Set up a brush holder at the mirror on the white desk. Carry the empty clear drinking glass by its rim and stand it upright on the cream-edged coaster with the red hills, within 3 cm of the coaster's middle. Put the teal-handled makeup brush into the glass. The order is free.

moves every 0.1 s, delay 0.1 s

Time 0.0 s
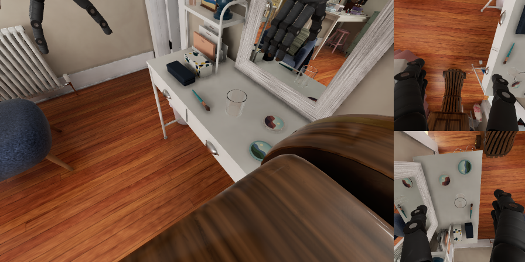C551 R557552360500600500416500446126t500425645i523574647m500574647r477574647e618519306 L424551365500600500584500554126t500576645i523426647m500426647r477426647e435516284

hold
R500498500 L500498500
R500495500e500495500 L500495500e500495500
R500490499e501492501 L500491499e501486499
R500485499e501488501 L500485499e501483499
R500482499e500483501 L500481499e500482500
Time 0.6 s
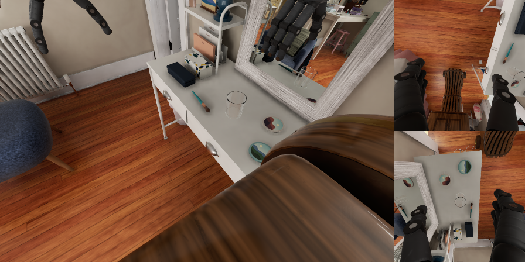C551 R557552360500600500416500446126t500425645i523574647m500574647r477574647e618519306 L424551365500600500584500554126t500576645i523426647m500426647r477426647e435517284

R500478500e499476499 L500477500e499485502
R500474500e498470496 L500474500e497493505
R500474500e498472496 L500476500e498490504
R500477500e499476499 L500477500e499483501
R500479499e500479500 L500478500e500478500
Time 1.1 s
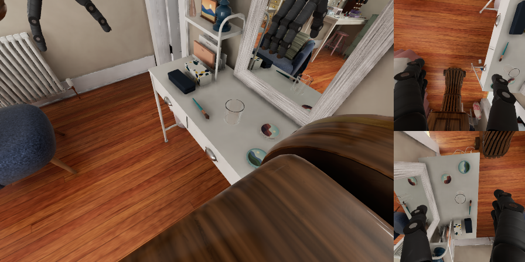C551 R557551360500600500416500446126t500425645i523574647m500574647r477574647e618517304 L424549365500600500584500554126t500576645i523426647m500426647r477426647e434521285

R500477499e500478499 L501477500e500479500
R500477500e500478499 L500477500e500478500
R500477500e500478500 L500478500e500477500
R500478500e500479500 L499477500e500477499
R500478500e500479500 L500477500e500477500
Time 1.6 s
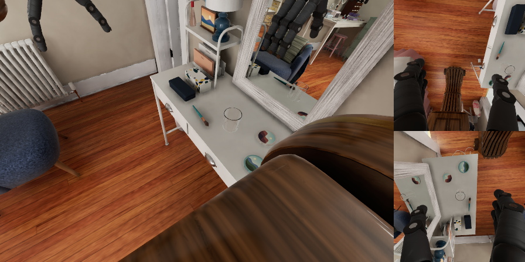C551 R557551360500600500416500446126t500425645i523574647m500574647r477574647e617517305 L424549365500600500584500554126t500576645i523426647m500426647r477426647e434521285

R500478499e500479500 L500477500e500477500
R500478499e500479500 L501478500e500477499
R500478500e500479500 L500478500e500477499
R500477500e499476499 L500477499e500479500
R500477500e499477499 L500477499e500480500
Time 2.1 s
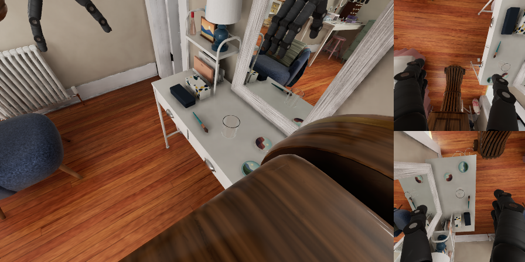C551 R557551360500600500416500446126t500425645i523574647m500574647r477574647e618518305 L424549365500600500584500554126t500576645i523426647m500426647r477426647e434521285

R500479499e500480500 L500479500e500478500
R500479499e501480500 L500479500e500478500
R500479500e500480500 L500479500e500478500
R500477500e500477499 L500477500e500479500
R500477499e500478500 L500477500e500478500
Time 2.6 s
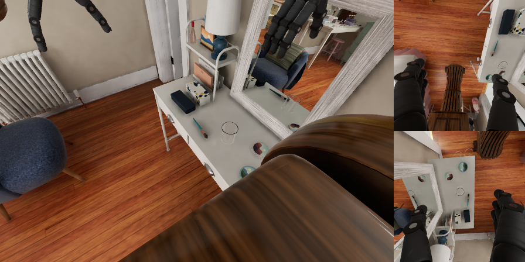C551 R557551360500600500416500446126t500425645i523574647m500574647r477574647e617517305 L424549365500600500584500554126t500576645i523426647m500426647r477426647e434521285

R500479499e501481501 L500479500e501475499
R500482500e502486503 L500482500e503467496
R501486500e502491504 L500486499e503469495
R501491500e501494502 L500490500e502482497
hold
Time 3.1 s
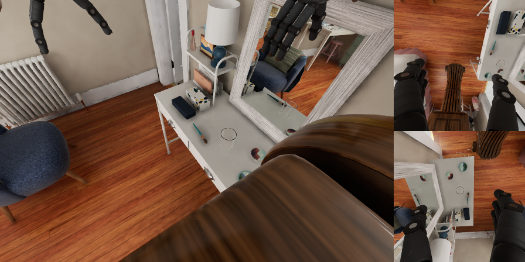C551 R557553360500600500416500446126t500425645i523574647m500574647r477574647e618519306 L423551365500600500584500554126t500576645i523426647m500426647r477426647e435517284

L500498500
R499499499
hold
hold
hold
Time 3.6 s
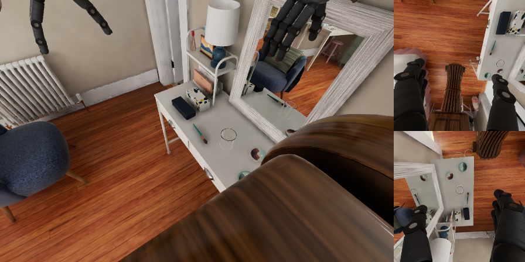C551 R557553360500600500416500446126t500425645i523574647m500574647r477574647e618519306 L424551365500600500584500554126t500576645i523426647m500426647r477426647e435516284

R498500500500499501500
R492503502498498505500
R482506505496495511500
R472508508495493518500
R465509511494492523500
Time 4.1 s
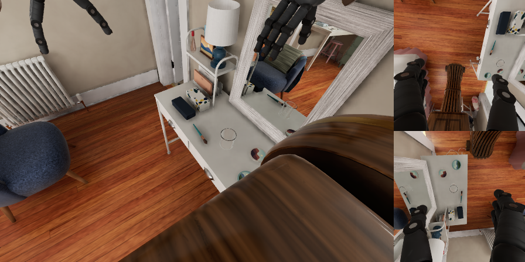C551 R551554362488599495420488442126t500425645i523574647m500574647r477574647e618520307 L424551365500600500584500554126t500576645i523426647m500426647r477426647e435516284

R460507514494493528500
R457503518495495532500
R458499523496498533500
R463496529498502533500
R471493534500505532500
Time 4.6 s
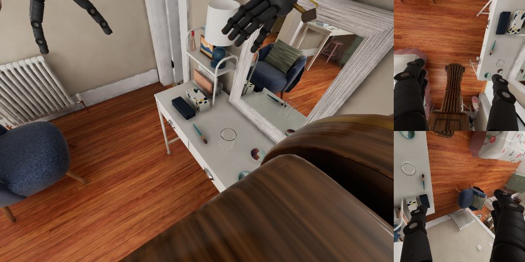C551 R528556371439578484445444439126t500425645i523574647m500574647r477574647e616526314 L424551365500600500584500554126t500576645i523426647m500426647r477426647e435516284

R479493536500508528500
R487494535501509523500
R493496530501509517500
R496497521501507512500
R498498511501504506500
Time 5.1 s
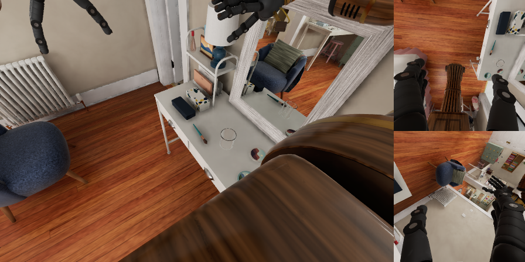C551 R519553389411545495465424445126t500425645i523574647m500574647r477574647e615534319 L424551365500600500584500554126t500576645i523426647m500426647r477426647e435516284

R499499504
hold
R500499499
hold
hold
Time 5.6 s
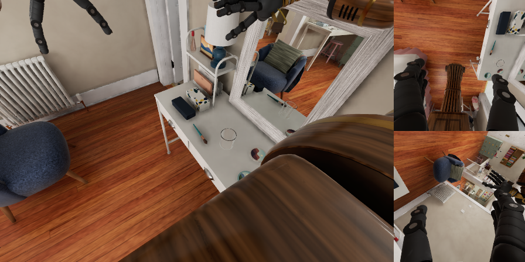C551 R519553391409542497466424445126t500425645i523574647m500574647r477574647e615535319 L424551365500600500584500554126t500576645i523426647m500426647r477426647e435516284

R499502500499501501500
R497506501499501503500
R495512503498501506500
R493519505496502508500
R492525507495504510500
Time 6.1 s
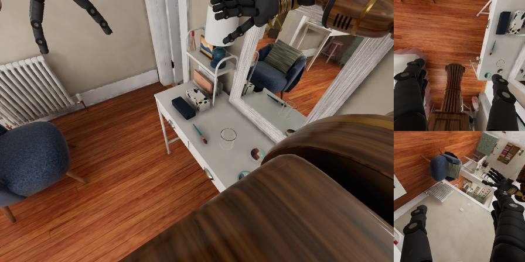C551 R517557392407536498471420448126t500425645i523574647m500574647r477574647e616540320 L424551365500600500584500554126t500576645i523426647m500426647r477426647e435516284

R491530508494505511500e501533503
R492535508493507512500e500532501
R494540508492509512500e501536498
R495545507491511513500e501542495 Le500500500
R498550506490512512500e501543491
